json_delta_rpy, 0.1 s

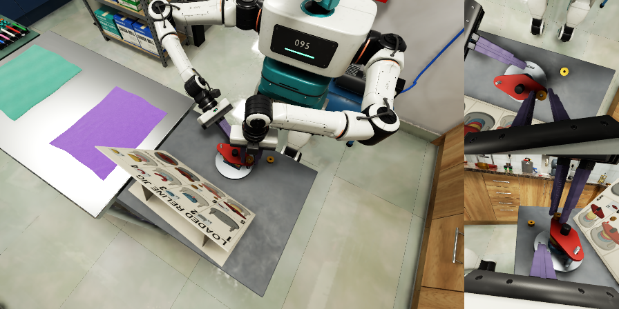R 432 -80 31, 26 80 -54, 95 -31 0, 0. L 494 -3 84, 0 0 -100, -36 93 0, 34. Base. Camera 796 86 736, -40 -21 -89, -46 89 0

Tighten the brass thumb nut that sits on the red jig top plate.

{"left": {"position": {"x": -0.3, "y": 0.1, "z": -0.2}, "rotation": {"roll": 0.0, "pitch": 0.0, "yaw": 11.2}}}
